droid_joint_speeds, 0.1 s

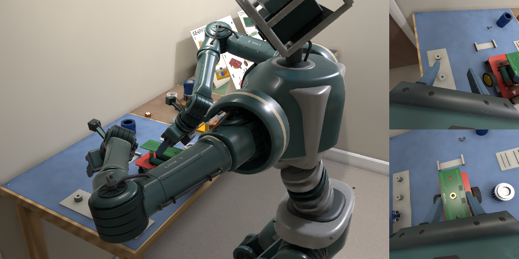R joints 103 2 -111 118 -121 83 121, 390 37 112, 59 0 -81, 1 -100 1, 55. L joints 71 79 -82 131 -125 49 39, 452 248 131, 62 -27 -74, -41 -91 -1, 66. Torso joints 366. Base. Camera -257 911 745, 47 -75 -47, -85 -52 0

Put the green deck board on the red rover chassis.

[-0.03, -0.01, -0.04, 0.03, -0.08, 0.03, 0.10, 0.59, 0.00, 0.00, 0.00, 0.00, 0.00, 0.00, 0.00, 0.40, 0.000, 0.000, 0.000, 0.00]
